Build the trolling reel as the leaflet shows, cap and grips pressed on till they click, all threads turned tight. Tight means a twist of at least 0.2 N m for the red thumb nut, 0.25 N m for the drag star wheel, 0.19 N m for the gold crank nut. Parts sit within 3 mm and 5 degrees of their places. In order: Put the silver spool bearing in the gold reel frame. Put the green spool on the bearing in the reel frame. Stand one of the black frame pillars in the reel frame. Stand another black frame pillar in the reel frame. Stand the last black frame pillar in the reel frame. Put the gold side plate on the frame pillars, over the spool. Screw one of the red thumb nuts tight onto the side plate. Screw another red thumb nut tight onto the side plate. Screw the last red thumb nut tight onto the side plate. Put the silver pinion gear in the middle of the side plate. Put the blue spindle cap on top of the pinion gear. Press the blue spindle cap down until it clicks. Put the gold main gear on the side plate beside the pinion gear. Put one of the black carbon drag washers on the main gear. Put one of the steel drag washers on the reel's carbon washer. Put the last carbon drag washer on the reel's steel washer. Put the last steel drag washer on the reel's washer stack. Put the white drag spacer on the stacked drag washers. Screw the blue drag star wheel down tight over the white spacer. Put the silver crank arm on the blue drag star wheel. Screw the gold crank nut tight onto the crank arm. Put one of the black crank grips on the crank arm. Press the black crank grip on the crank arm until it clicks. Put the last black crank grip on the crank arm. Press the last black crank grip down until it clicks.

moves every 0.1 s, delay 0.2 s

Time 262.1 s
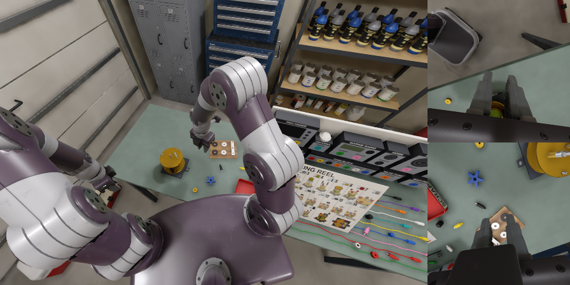C557 R493665346499600500419499558024e513551313 L399669304500600500434500575022e420547282

R564492487499514499500
R563492485500515499500
R563491484500515498500
R563491483500514498505
R563492481500514498500
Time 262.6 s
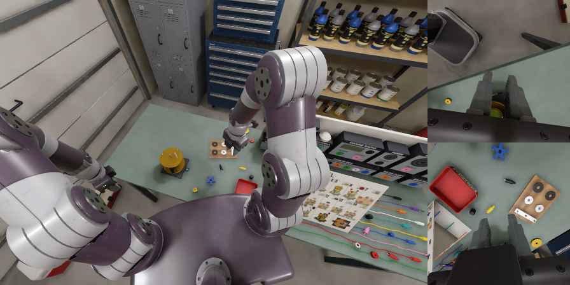C557 R526660340498600500437499578029e532542307 L399669304500600500434500575022e419547282

R562492479499514499500
R561492477499515499500
R560492475499515498505
R560493473499514498500
R559494472499514498500
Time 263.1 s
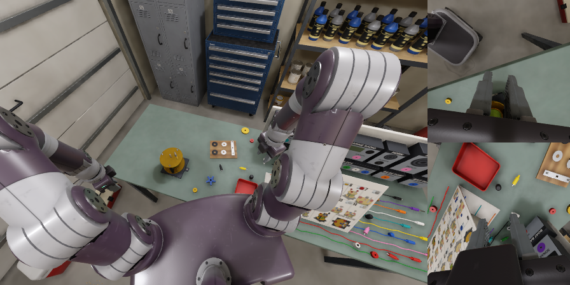C557 R558656329498600501460499592039e548538298 L399669304500600500434500575022e419547283

R558497470499515498500
R557499468499515498503
R556500465499514498500
R555502464499514498500
R554508464499514498500
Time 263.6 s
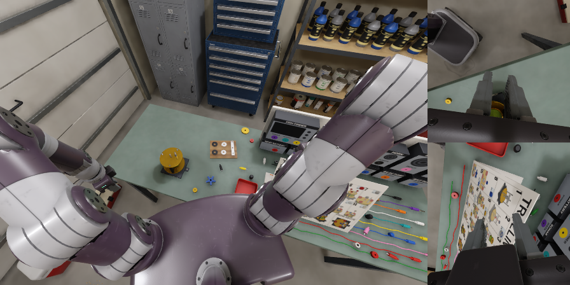C557 R588654314498600501486499599042e560537290 L399669304500600500434500575022e419547283

R552513464499514499500
R550519463499514499500
R547524462499513499500
R544528461499512498500
R542530460499512498500
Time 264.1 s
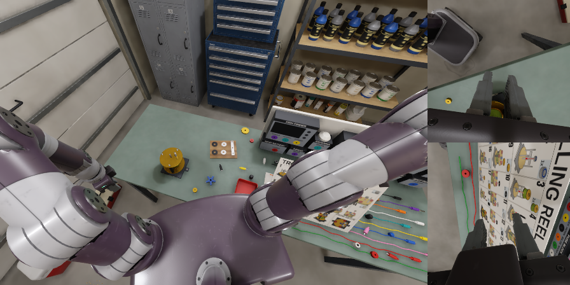C557 R615661294498600501511499599042e578543284 L399668304500600500434500575022e419547283

R540531460499512499500
R539532460499512499500
R539532461499512499500
R537531462499511499500
R531526468499509498500
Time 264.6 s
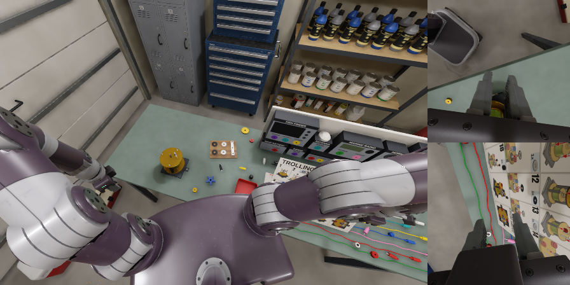C557 R636677274499600501533499594042e598559274 L399668304500600500434500575022e419547283

R522519476499507498500
R512510487499504499500
hold
hold
hold
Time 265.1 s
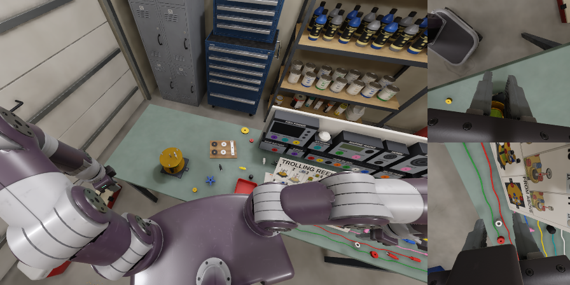C557 R648688262499600501544500590042e608573265 L399668304500600500434500575022e419547283

hold
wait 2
R498500501
hold
R498499500
hold
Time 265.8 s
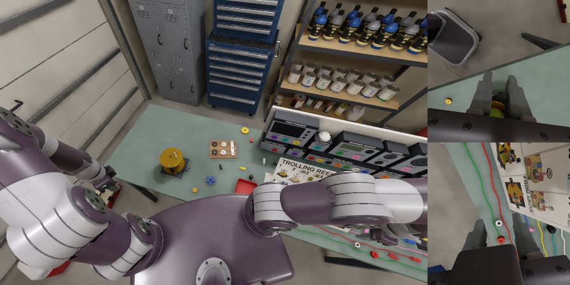C557 R648688262500600500544500590042e608573265 L399668304500600500434500575022e419547283

hold
B496498500
B486491500
B474483500
B467479499
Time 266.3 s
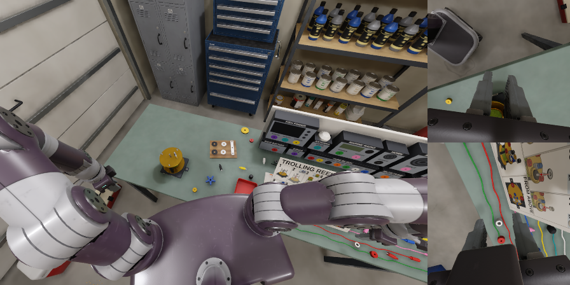C557 R648688261500600500544500590042e608573265 L399669304500600500434500575022e419547282

B469481499
B480487499
hold
hold
hold
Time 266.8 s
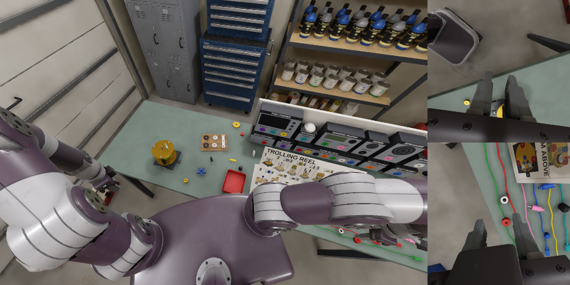C556 R646689263499600501544500590042e604573269 L397667305499600501434499575022e415547287

hold
hold
hold
hold
hold
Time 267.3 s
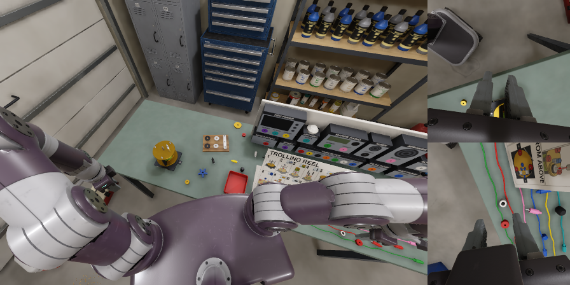C557 R648688261500600500544500590042e609573265 L399669304500600500434500575022e419547283

hold
hold
R506507496
R516517491
R524528487
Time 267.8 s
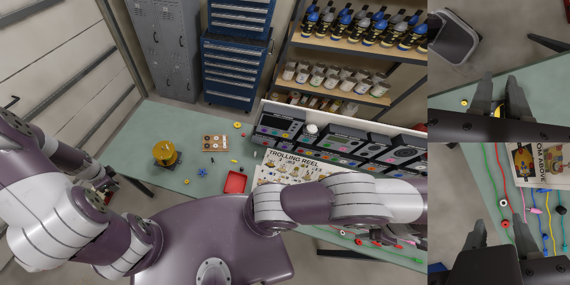C557 R648688261500600500544500590042e609573265 L399669304500600500434500575022e419547283

R530535484
R532538483
R530537484
R522532488
R513525493
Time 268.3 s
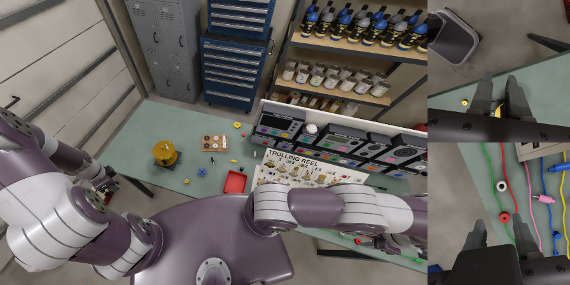C557 R662705254498600500544500590042e616593261 L399668304500600500434500575022e419547283

R505513496
hold
R500499500
hold
hold
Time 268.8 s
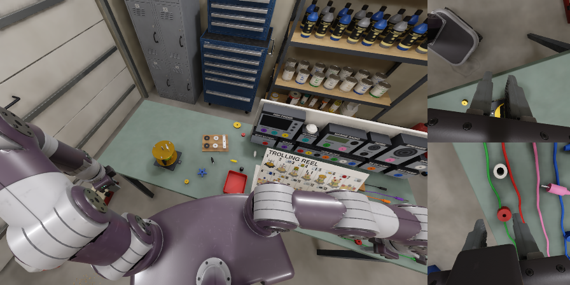C557 R667714251499600500544500590042e618609259 L399668304500600500434500575022e419547283

R503510504
R505520506500500499500
R504523505
R502519502
R499511501
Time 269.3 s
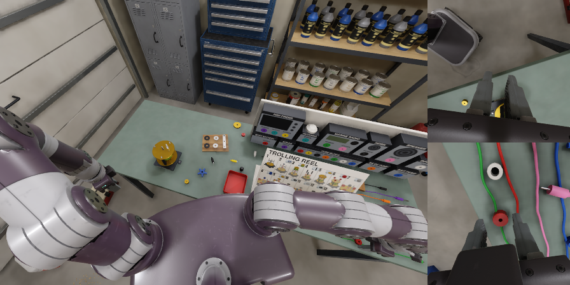C557 R669720252500600500544500590042e618614260 L399668304500600500434500575022e419547283

R499503500
hold
hold
R499499500500500500460
R499499500500500500460
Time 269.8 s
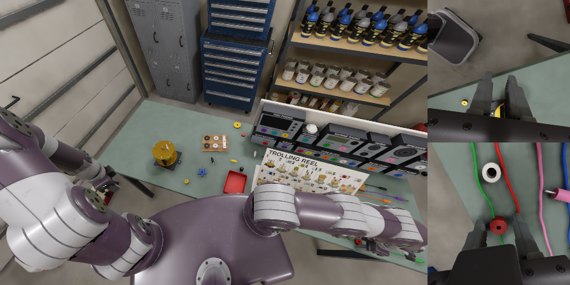C557 R669724253500600500544500590042e618621260 L399668304500600500434500575022e419547283

R499499500500500500469
L499500500
R499496500
R498484502
R497470505500499500500
R492457515500496500500
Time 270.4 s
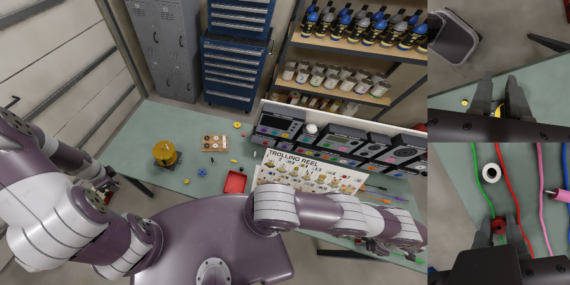C557 R669724253500600500544500590023e618620260 L399668304500600500434500575022e419547283

R488449526500493500500
R484446533500491501500
R483447536500490501500
R483447537500490501500
R482448538500490501500
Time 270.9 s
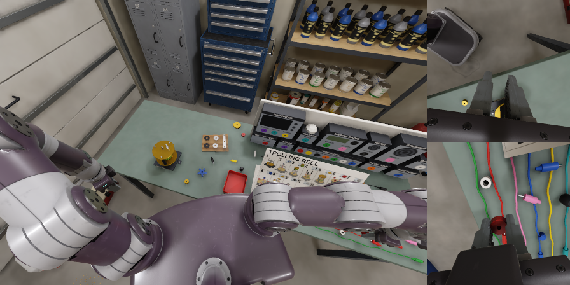C557 R665702262501600500536500593023e617594266 L399668304500600500434500575022e419547283

R481448538500490501500
R480449537500489501500
R479449537501489501500
R476451538501488502500
R472456539500487502500
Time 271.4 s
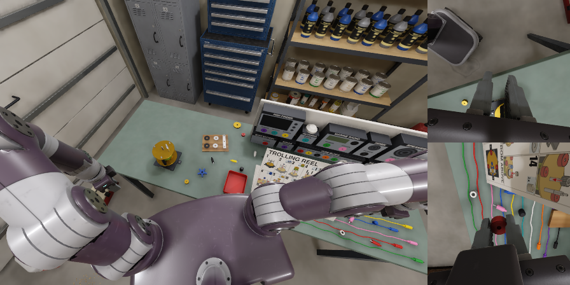C557 R656675282502600499518500598023e606569278 L399668304500600500434500575022e419547283

R468463540500485501500
R462476543500483501500
R456489545500481501500
R452497544501480501500
R449499541501480501500
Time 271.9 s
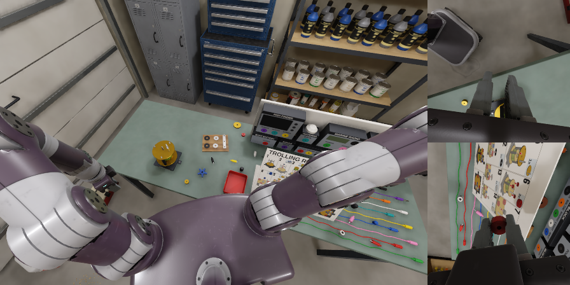C557 R642655304501600499492501600023e590553288 L399668304500600500434500575022e419547283

R445499537501480501500
R442498532501479501500
R440498528500479501500
R439499525500479501500
R438499520501479501500
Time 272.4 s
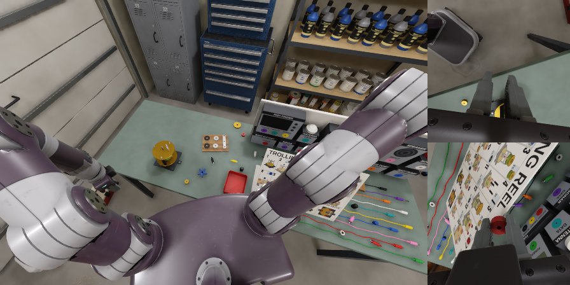C557 R614654325501600500457501590023e575546296 L399668304500600500434500575022e419547282

R436499515501480501500
R435498510500481502500
R434499507500481502500
R434499504500480502500
R435502502500481502500
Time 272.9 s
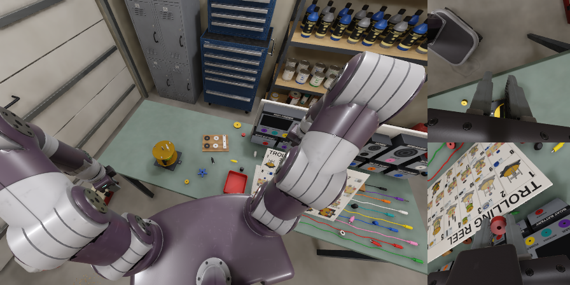C557 R582654335502600500427501568023e558541299 L399668304500600500434500575022e419547282

R441516497500484502500e479502510
R448531494501486502500e482510523
R456543493501488502500e483520535
R463551492500490501500e482529543
R466554492500492501500
